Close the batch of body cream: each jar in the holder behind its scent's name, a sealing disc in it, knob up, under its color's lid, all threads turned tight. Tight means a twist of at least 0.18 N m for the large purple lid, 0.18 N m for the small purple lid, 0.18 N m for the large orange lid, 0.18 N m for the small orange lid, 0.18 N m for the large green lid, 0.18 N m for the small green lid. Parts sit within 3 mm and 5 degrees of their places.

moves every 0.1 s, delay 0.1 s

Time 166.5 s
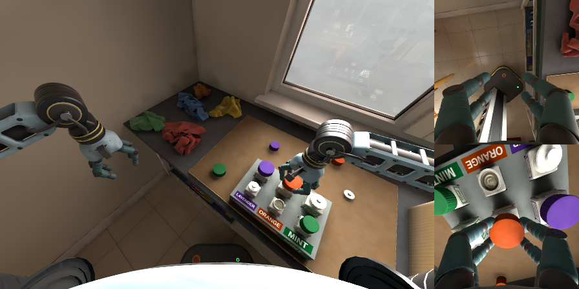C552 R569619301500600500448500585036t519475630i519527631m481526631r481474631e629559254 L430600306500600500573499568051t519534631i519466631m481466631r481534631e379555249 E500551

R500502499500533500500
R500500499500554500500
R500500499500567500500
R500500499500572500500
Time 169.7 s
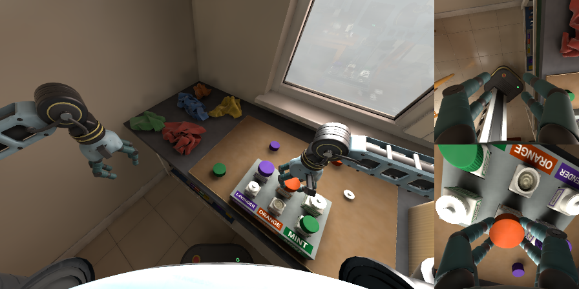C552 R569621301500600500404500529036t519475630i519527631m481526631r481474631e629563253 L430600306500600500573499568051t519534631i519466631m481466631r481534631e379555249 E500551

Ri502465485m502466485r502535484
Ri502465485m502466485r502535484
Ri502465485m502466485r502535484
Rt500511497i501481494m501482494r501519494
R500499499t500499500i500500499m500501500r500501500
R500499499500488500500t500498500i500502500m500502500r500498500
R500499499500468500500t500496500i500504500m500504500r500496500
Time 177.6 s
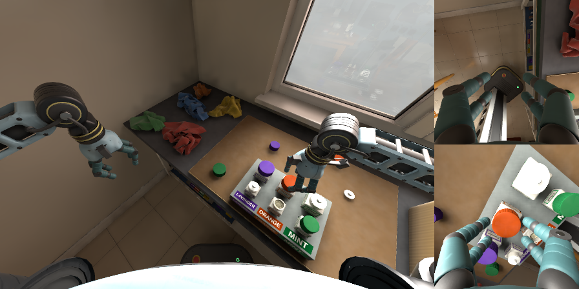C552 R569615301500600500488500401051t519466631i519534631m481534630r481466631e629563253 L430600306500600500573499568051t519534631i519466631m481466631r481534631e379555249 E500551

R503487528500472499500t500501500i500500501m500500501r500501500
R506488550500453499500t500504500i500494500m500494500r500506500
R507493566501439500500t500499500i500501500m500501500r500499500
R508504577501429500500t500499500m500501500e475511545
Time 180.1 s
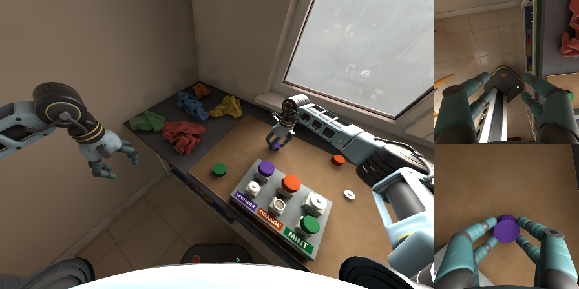C552 R575638358500600500592500539031t519477631i519524631m481524631r481476631e602575286 L430600305500600500573499568051t519534631i519466631m481466631r481534631e379555249 E500551

Rt500501500i500499500m500499500r500501500
Rt500507498i500491497m500490497r500509497
Rt500513495i500482493m500480493r500518493
Rt500516494i500476490m500475490r500524490
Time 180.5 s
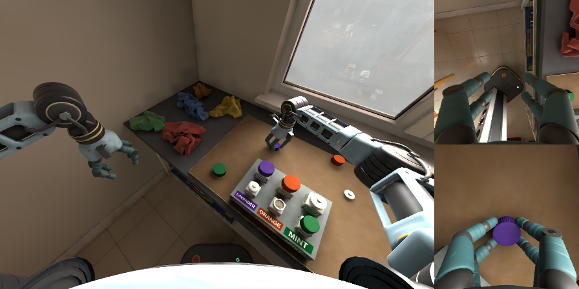C552 R575640358500600500592500539026t519479631i519521631m481522631r481479631e601575286 L430600306500600501573499568051t519534631i519466631m481466631r481534631e379555249 E500551

hold
Rr500522491
Rm500478491
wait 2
R496487492500490500500
R491473484500478500500
R483456471500464500500
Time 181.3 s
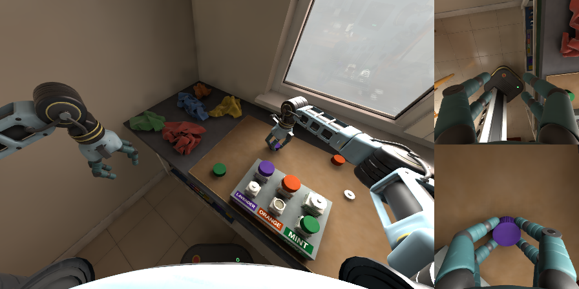C552 R575640357500600500592500540022t519481630i519519630m481520630r481481630e602575286 L430600305500600500573499568051t519534631i519466631m481466631r481534631e379555249 E500551

R476447459500454500500
R470443450500447500500
R466444444499443500500
R463447440499442500500
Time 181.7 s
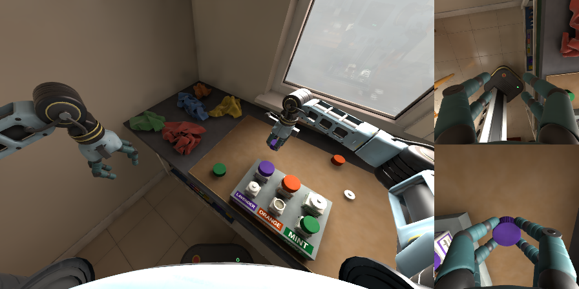C552 R568626347500600501567499574022t519481630i519519630m481520630r481481630e609570282 L430600305500600500573499568051t519534631i519466631m481466631r481534631e379555249 E500551

R462452438499442500500
R460458435499442500500
R459466432499441500500
R457480429498441500500
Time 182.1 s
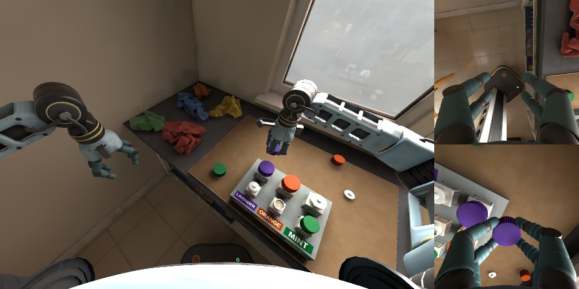C552 R557611330500600502513498599022t519481630i519519630m481520630r481481630e614566279 L430600306500600500573500568051t519534631i519466631m481466631r481534631e379555249 E500551

R457496430498441500500
R462516438498442500500
R469533448499443500500
R478540463499450500500
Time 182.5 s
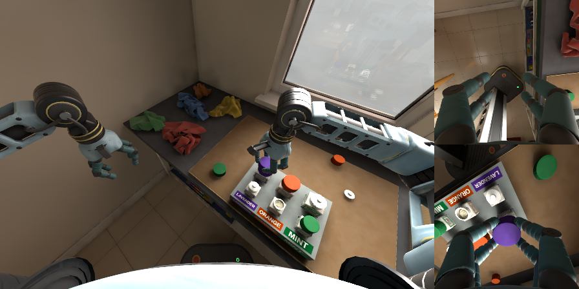C552 R544607309500600501453499588022t519481630i519519630m481520630r481481630e613566279 L430600306500600500573499568051t519534631i519466631m481466631r481534631e379555249 E500551

R486539475499460500500
R492527486499474501500
R496515492
hold
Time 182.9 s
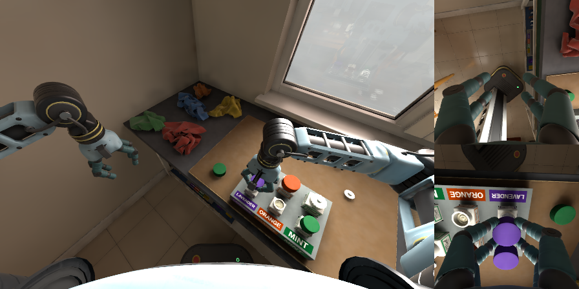C552 R538619300500600500418500557022t519481630i519519630m481520630r481481630e611571280 L430600306500600500573499568051t519534631i519466631m481466631r481534631e379555249 E500551

hold
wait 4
R501500500
hold
hold
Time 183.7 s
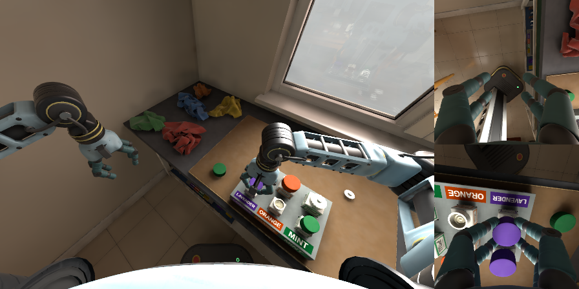C552 R538620299500600500415500553022t519481630i519519630m481520630r481481630e611571279 L430600306500600500573499568051t519534631i519466631m481466631r481534631e379555249 E500551

hold
R501500499
R500503499500500499500
R500507500
R499509500
R500508500500504500500
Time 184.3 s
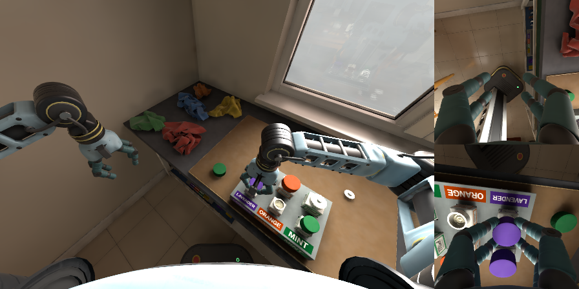C552 R538621299500600500415500553022t519481630i519519630m481520630r481481630e611572279 L430600306500600500573499568051t519534631i519466631m481466631r481534631e379555249 E500551

R500506499501522500500
R501504499501544500500
R501503499501562500500
R501502499500571500500
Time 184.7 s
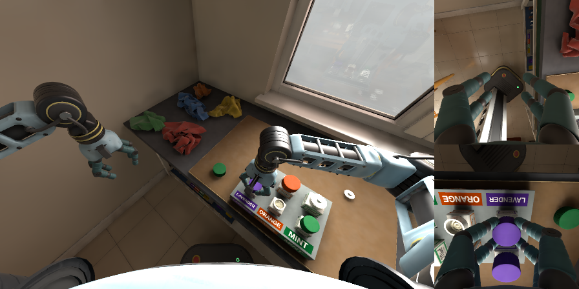C552 R537623300500600500425500567022t519481630i519519630m481520630r481481630e611573279 L430600306500600501573499568051t519534631i519466631m481466631r481534631e379555249 E500551

R501501499500575500500
R501501499500576500500
R501501499500577500500
R501501499501577500500
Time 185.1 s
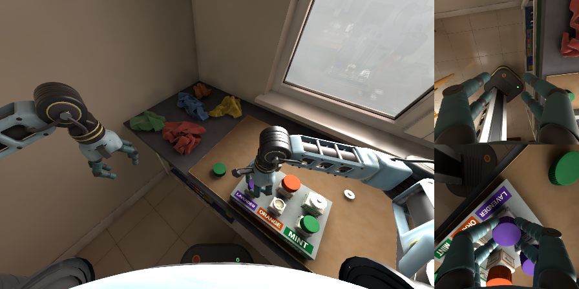C552 R538623299501600500491500600022t519481630i519519630m481520630r481481630e610575279 L430600306500600500573499568051t519534631i519466631m481466631r481534631e379555249 E500551

R501501499501577500500
R501501499501577500500
R501501499500576500500
R501501499500576501500
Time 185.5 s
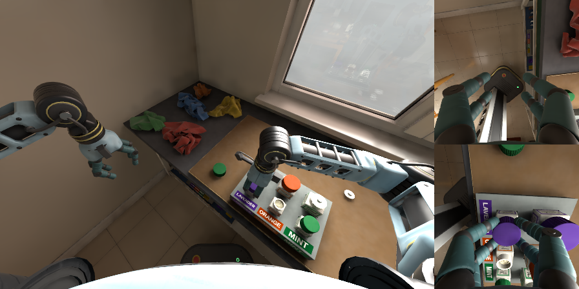C552 R538623299501600500566499575022t519481630i519519630m481520630r481481630e610578278 L430600306500600500573499568051t519534631i519466631m481466631r481534631e379555249 E500551

R501501499501576500500
R501501499501577500500t499513496i501478491m501478491r501522491
R501501499501577500500
R501501499500575500500
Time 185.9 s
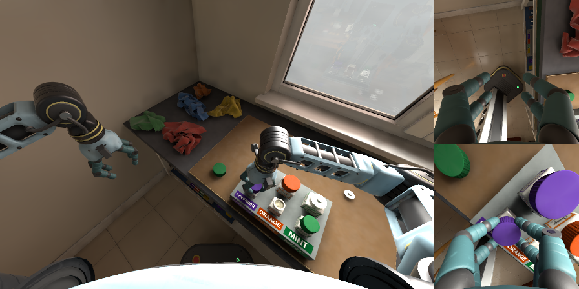C552 R538623299500600500600500505022t519481630i519519630m481520630r481481630e609581277 L430600306500600500573499568051t519534631i519466631m481466631r481534631e379555249 E500551

R501501499500562500500
R501501499500547500500
R501501499500535500500
R501501499500529500500
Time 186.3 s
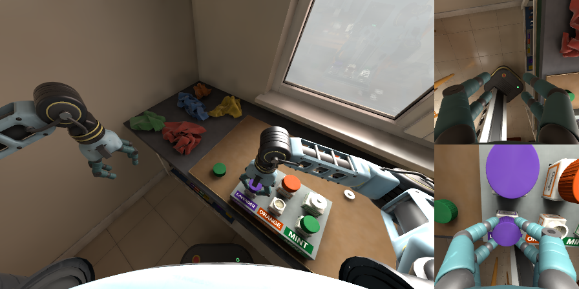C552 R538624299500600500580500440022t519481630i519519630m481519630r481481630e609584276 L430600306500600500573499568051t519534631i519466631m481466631r481534631e379555249 E500551

R501501499500527500500i501478491m501478491r501522491
R501501499500528500500i501478491m501478491r501522491
R501501499500540500500i501478491m501478491r501522491
R501501499500555500500i501478491m501478491r501522491
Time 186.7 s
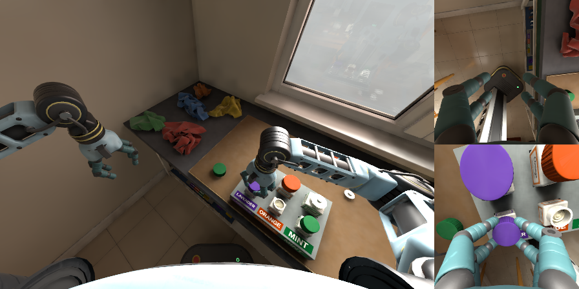C552 R538624299500600500558500419022t519481630i519519630m481519630r481481630e608585276 L430600306500600500573499568051t519534631i519466631m481466631r481534631e379555249 E500551

R501501499500567500500i501478491m501478491r501522491
R501501499500573500500i501478491m501478491r501522491
R501501499500576500500i501478491m501478491r501522491
R501501499500576500500i501478491m501478491r501522491
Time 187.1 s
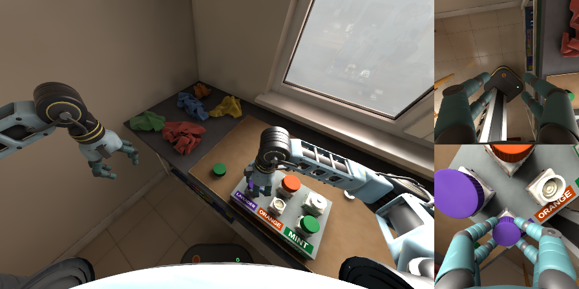C552 R538624299500600500510500401022t519481630i519519630m481519630r481481630e607588274 L430600306500600500573499568051t519534631i519466631m481466631r481534631e379555249 E500551

R501501499500577500500i501478491m501478491r501522491
R501501499500576500500i501478491m501478491r501522491
R501501499500577500500i501478491m501478491r501522491
R501501499500573500500i501478491m501478491r501522491
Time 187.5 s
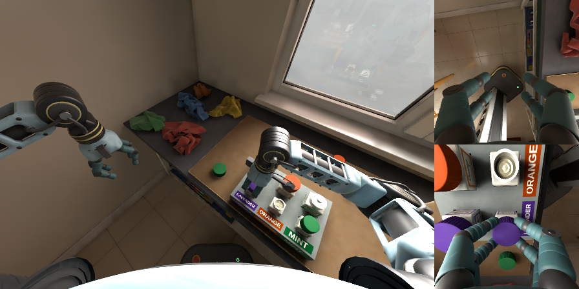C552 R538624299500600500436500423022t519481630i519519630m481519630r481481630e605592273 L430600306500600500573499568051t519534631i519466631m481466631r481534631e379555249 E500551

R501501499500554500500i501478491m501478491r501522491
R501500499500532500500i501478491m501478491r501522491
Ri502478490m502478490r502522490
Ri502478490m502478490r502522490
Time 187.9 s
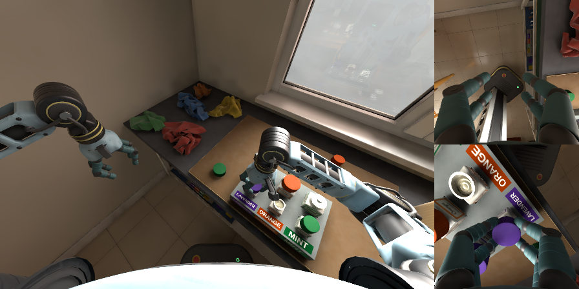C552 R538624299500600500401500483022t519481630i519519630m481520630r481481630e603596271 L430600306500600500573499568051t519534631i519466631m481466631r481534631e379555249 E500551

Ri502478491m502478491r502522491
Ri502478491m502478491r502522491
Rt499510497i501483494m501483494r501517494
R501499499t500503499i500494498m500494498r500506498
R501499499500496500500t500499500i500501500m500501500r500499500e505492504
R500499499500478500500t500497500i500503500m500503500r500497500e513474512
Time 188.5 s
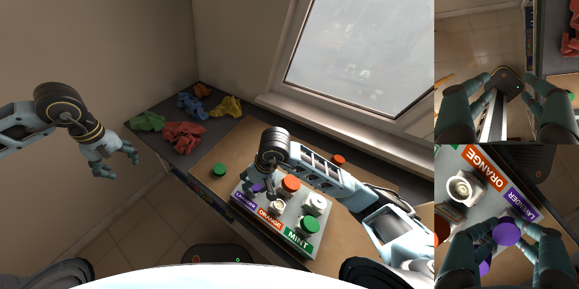C552 R538624299500600500400500491023t519480630i519520630m481520631r481480630e603597271 L430600306500600500573499568051t519534631i519466631m481466631r481534631e379555249 E500551

R500499499500457500500t500495500i500504500m500504500r500495500e521456518
R501499499500440500500e520454518
R502500499500431500500m500503500
R502500499500428500500i500502500
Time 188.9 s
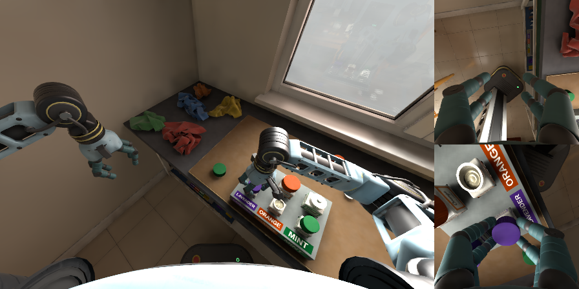C552 R537624299501600500409501458032t519476631i519524631m481524631r481476630e607587275 L430600306500600500573499568051t519534631i519466631m481466631r481534631e379555249 E500551

R501500499500426500500t499499500r500499500
R500499499499426500500t499499500i500502500m500501500
R501499499499426500500t499499500m500501500r500499500
R501499499500426500500
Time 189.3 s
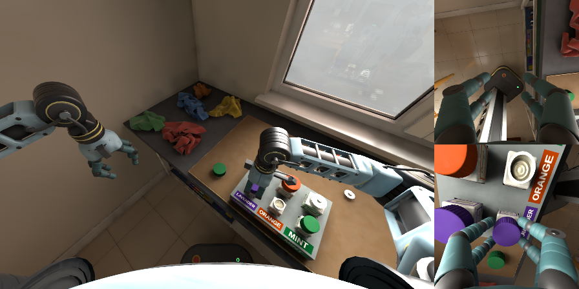C552 R537624299501600500464500407035t519474631i519526631m481526631r481474630e609581277 L430600306500600500573499568051t519534631i519466631m481466631r481534631e379555249 E500551

R501500499500426500500
R501500499500426500500t500499500
R500500499500426500500
R500499499500426500500
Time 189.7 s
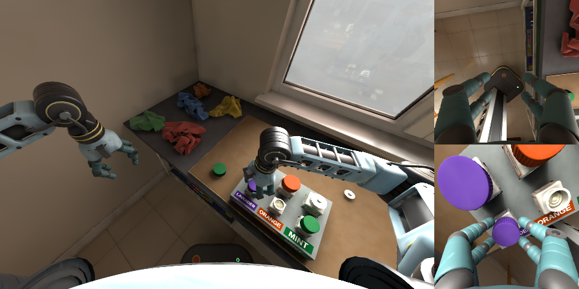C552 R538624299501600500540500409037t518474631i519527631m481526631r481474630e610578278 L430600306500600500573499568051t519534631i519466631m481466631r481534631e379555249 E500551

R500500499500425500500
R501499499500425500500
R501500499500425500500
R501499499500426500500e503489502
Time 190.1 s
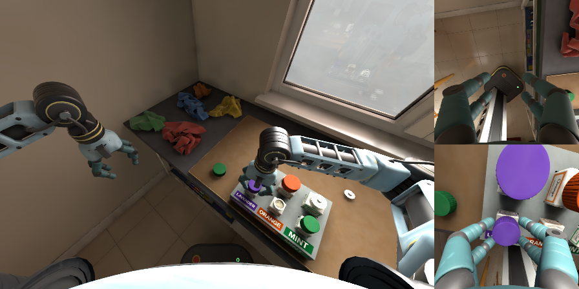C552 R538624299501600500593500464037t518473631i519527631m481526631r481474630e610576278 L430600306500600500573499568051t519534631i519466631m481466631r481534631e379555249 E500551

R501500499500426500500
R500500499500426500500
R500500499499426500500
R500499499500426500500
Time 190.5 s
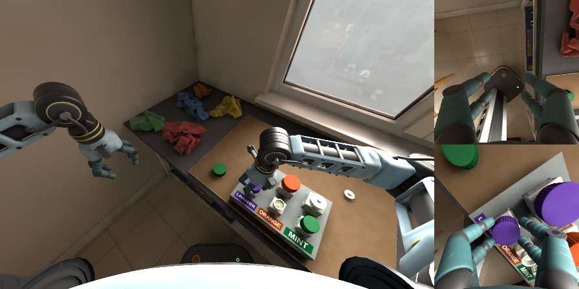C552 R538624299500600500595499532038t518473631i519527631m481526631r481474630e611573279 L430600306500600500573499568051t519534631i519466631m481466631r481534631e379555249 E500551

R501499499500429500500
R501499500500448500500
R501500500500469500500
hold
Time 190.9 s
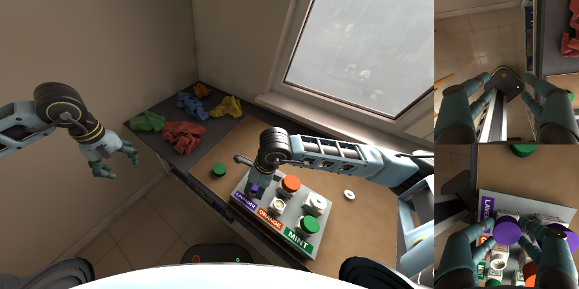C552 R538624299500600500540500592038t518473631i519527631m481526631r481474630e611571280 L430600306500600500573499568051t519534631i519466631m481466631r481534631e379555249 E500551

R500500499
hold
hold
Rt500504500i500496500m500496500r500504500
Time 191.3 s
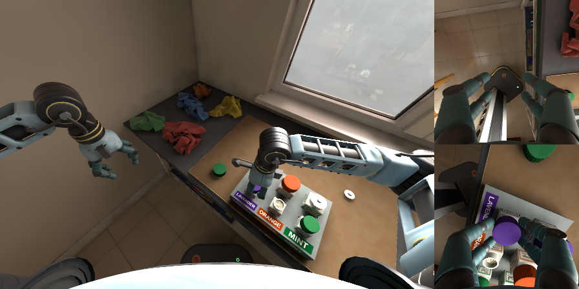C552 R538624299500600500529500596038t518473631i519527631m481526631r481474630e611571280 L430600306500600500573499568051t519534631i519466631m481466631r481534631e379555249 E500551

R501500499500502500500
R501500499500504500500t500504500i500496500m500496500
R501500499500509500500t500504501i500496501m500496501r500504501
R501500499500516500500t500499500i500501500m500496500
R500500499500532500500i500501500m500498500r500504500
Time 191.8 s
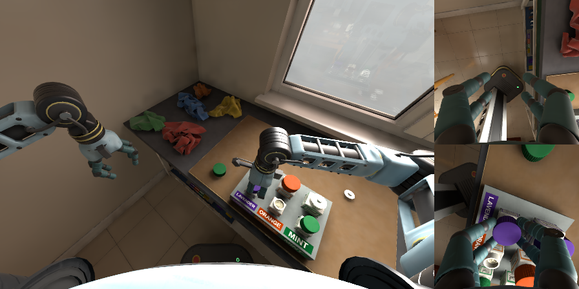C552 R538624299500600500532500595030t518477631i519523631m481523631r481478631e611571280 L430600306500600500573499568051t519534631i519466631m481466631r481534631e379555249 E500551

R500501499500548500500t500502500i500498500r500501500
R500501499500560500500t500511497i500485495m500486495r500513495
R500502499501566500500t500519494i500472489m500473489r500525489
R501502499501568500500t500524490i500465482m500466482r500533482
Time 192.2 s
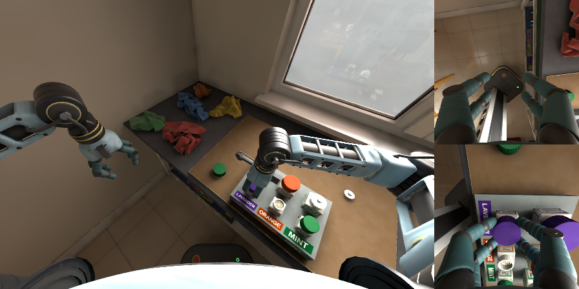C552 R537624299500600500567500574028t518478631i519522631m481520631r481481631e611572279 L430600306500600500573499568051t519534631i519466631m481466631r481534631e379555249 E500551

R501502499501569500500m500468483
R501502500500569500500t500521491i500467483
R501501500500569500500
R501501500500569500500t499521491m500470484
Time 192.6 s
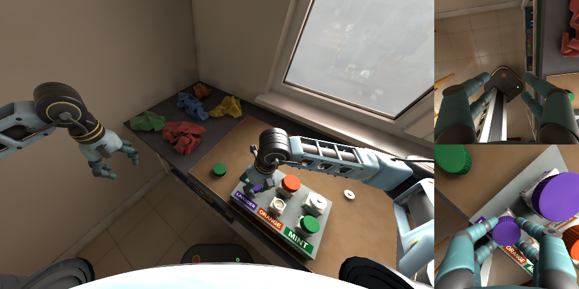C552 R538624299501600500599499511024t519480630i519520630m481517630r481482630e611575279 L430600306500600501573499568051t519534631i519466631m481466631r481534631e379555249 E500551

R501501500501569500500
R501501500501569500500
R501502499501569500500
R501501500501570500500
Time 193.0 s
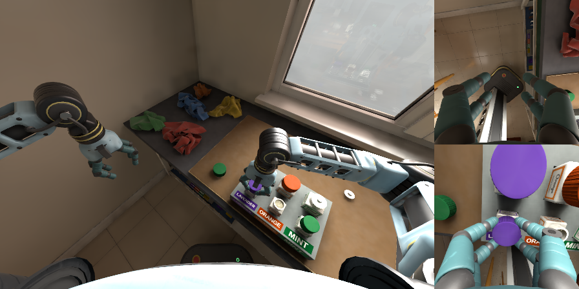C552 R538624299500600500581500442024t519480630i519520630m481517630r481482630e610578278 L430600306500600500573499568051t519534631i519466631m481466631r481534631e379555249 E500551

R502501499500568500500
R502501500500560500500
R502501499500551500500
R502501499500544500500
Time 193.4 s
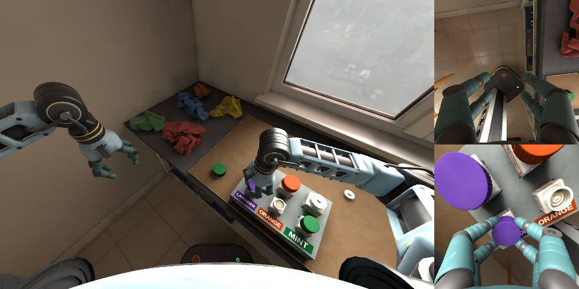C552 R537625299500600500531500405024t519480630i519520630m481517630r481482630e610580277 L430600306500600500573499568051t519534631i519466631m481466631r481534631e379555249 E500551

R502501499500541500500
R502501499500539500500
R501500499500497500500
Ri501468483m501469483r501531484
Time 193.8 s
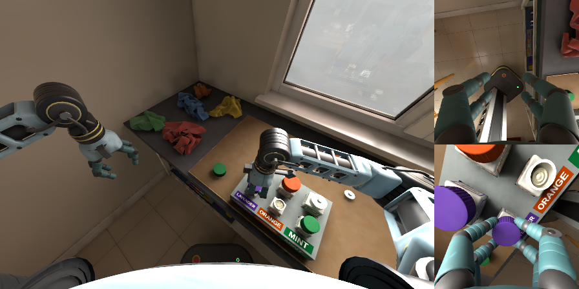C552 R537625299500600500480500402023t519480630i519519630m481518630r481482630e609582276 L430600306500600500573499568051t519534631i519466631m481466631r481534631e379555249 E500551

R501500499500482500500
hold
hold
R501499499t499516494i501473488m501475488r501526488
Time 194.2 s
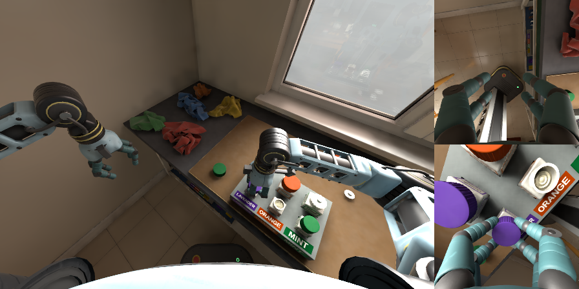C552 R537625299500600500492500400023t520481630i519520630m481517630r481482630e609582277 L430600306500600500573499568051t519534631i519466631m481466631r481534631e379555249 E500551

Rt499506498i500489496m500490496r500510496
Rt500499500i500501500m500501500r500499500
R501497499t500497500i500503500m500503500r500497500
R501491499t500496500i500504500m500505500r500496500
R501484499
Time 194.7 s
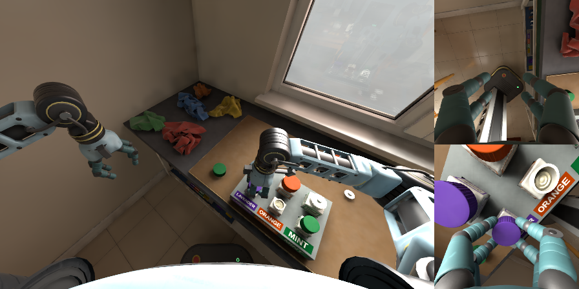C552 R537624299500600500492500400026t520479630i519522631m481519630r481480630e609582276 L430600306500600500573499568051t519534631i519466631m481466631r481534631e379555249 E500551

R501479499t500498500e500488507
R500479499e501483508
R500485499m500501500r500499500e501485507
Rt499499500i500501500m500503500r500497500
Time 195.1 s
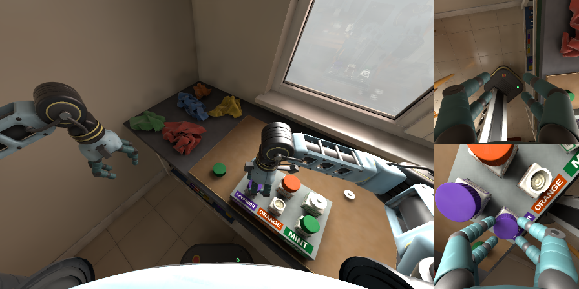C552 R537619299500600500492500400033t520475630i519525631m481523630r481477630e609579278 L430600306500600500573499568051t519534631i519466631m481466631r481534631e379555249 E500551

R501497499t499498501m500503501
Rt499498501i500502501r500497501
Rm500502501
Ri500501500m500501500
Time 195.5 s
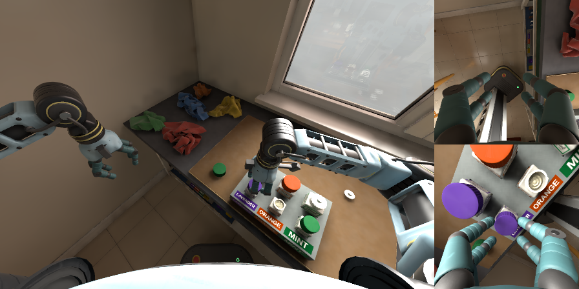C552 R537617299500600500492500400036t519474631i519526631m481526631r481474631e610577279 L430600306500600500573499568051t519534631i519466631m481466631r481534631e379555249 E500551

R499498500t499494500i500506500m500506500r500494500
R491491507501497500500t500489500i500511500m500511500r500489500
R481485516501494500500t500490500e481488522
R466488529501490500500m500507500e465486533
R453497539500487500500
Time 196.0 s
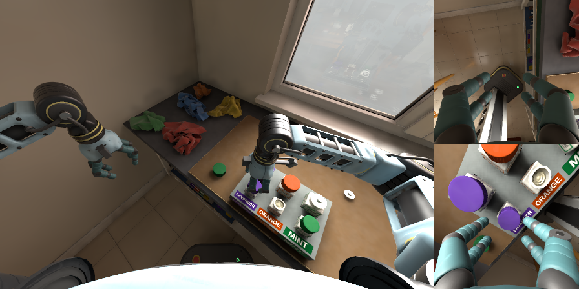C552 R534615302500600500495500400057t519463631i519536631m481536631r481464631e607576281 L430600306500600501573499568051t519534631i519466631m481466631r481534631e379555249 E500551

R446513544500485500500
R446527545501484500500
R451537540501484500500
R458542535502485500500
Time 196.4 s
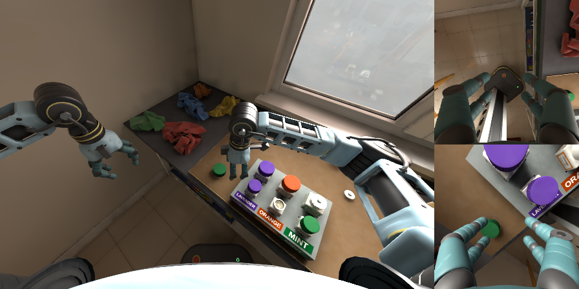C552 R521617313501600499509499400059t519462631i519537631m481538631r481462631e593574292 L430600306500600500573500568051t519534631i519466631m481466631r481534631e379555249 E500551

R468541527502487501500
R478536519502489501500
R487525511
hold
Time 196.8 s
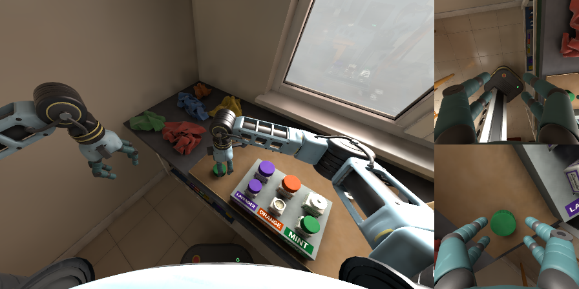C552 R509631324501600500524499403059t519462631i519538631m481538631r481462631e580577295 L430600305500600500573499568051t519534631i519466631m481466631r481534631e379555249 E500551

hold
hold
hold
hold
R501506499t500505500i500495500m500495500r500505500
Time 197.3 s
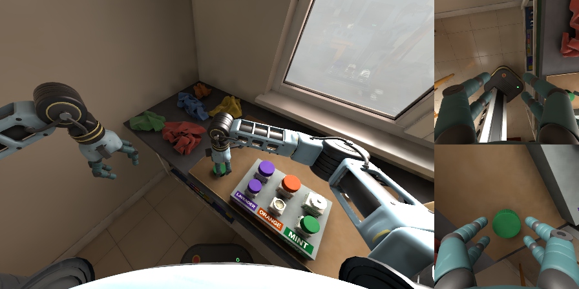C552 R507633325500600500526500404059t519462631i519538631m481538631r481462631e578579296 L430600305500600500573499568051t519534631i519466631m481466631r481534631e379555249 E500551

R501512499
R501517499t500505500i500495500m500495500r500505500
R501518499499499501500t500505500i500495500m500495500r500505500
R501515499t500505500i500495500m500495500r500505500
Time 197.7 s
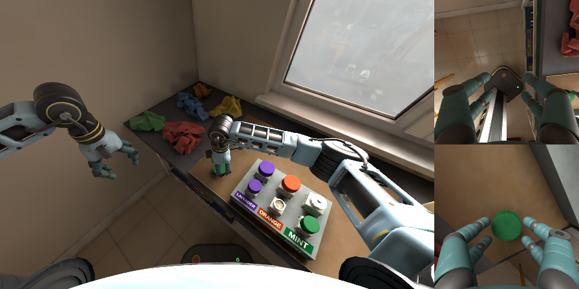C552 R507636325500600500526500404051t519467631i519533631m481534631r481466631e578580295 L430600305500600500573499568051t519534631i519466631m481466631r481534631e379555249 E500551

R501511499t500505500i500495500m500495500r500505500
R501506499500500500500t500505500i500495500m500495500r500505500
Rt500501500i500498500m500498500r500502500
R501502499t500509498i500485496m500485496r500515496
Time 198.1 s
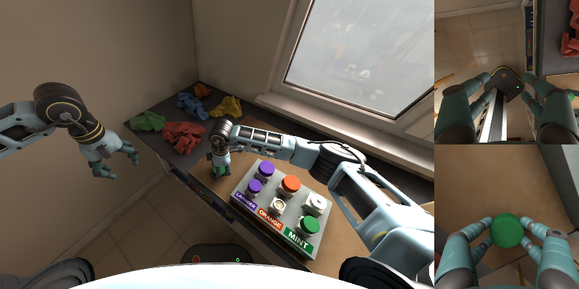C552 R507640325500600500527500404041t519472631i519529631m481529631r481471631e578581295 L430600306500600500573499568051t519534631i519466631m481466631r481534631e379555249 E500551

Rt500517494i500472490m500472490r500528490
Rt500523491i500464484m500464484r500536484
Rt499521492i500465485m500466485r500535485
Rt499520493
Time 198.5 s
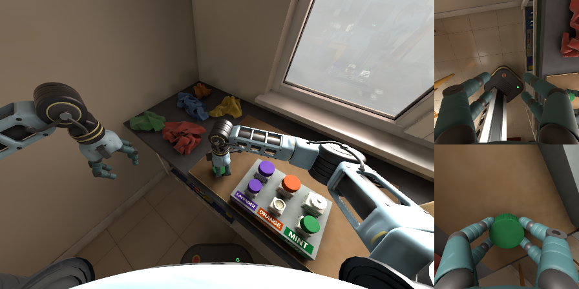C552 R507640325500600500527500404036t519475630i519527631m481527630r481473631e578581295 L430600306500600500573499568051t519534631i519466631m481466631r481534631e379555249 E500551

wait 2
R501488499501500500500
R501475499
R501457499
R500444499
